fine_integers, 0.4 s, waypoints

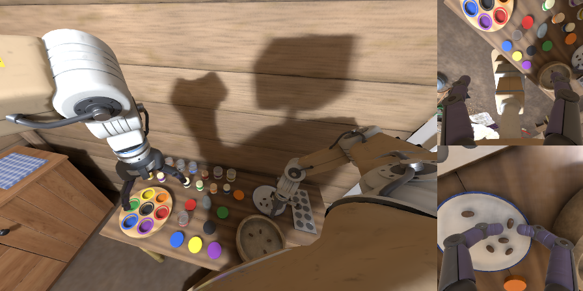R 216 -449 15, 0 0 -100, -41 91 0, 19, tips 0 -18 130, 0 17 130. L 348 -16 391, 0 0 -100, 0 -100 0, 126, tips 0 75 146, 0 -74 147. Base. Head -32 42. Camera 86 -48 743, 63 -39 -67, -53 -85 0
21567,-44896,1480,-6551,30715,-29,1864,0,-1798,12970,0,1726,13030,34750,-1618,39057,-31402,5,26,12610,0,7455,14602,0,-7402,14656,0,0,0,-5570,7323

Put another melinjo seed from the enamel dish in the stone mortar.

22382,-46872,283,-6556,30699,-48,1869,0,-1854,12990,0,1761,13028,34709,-1605,39069,-31402,4,26,12610,0,7455,14602,0,-7402,14656,6,-5,4,-5566,7324
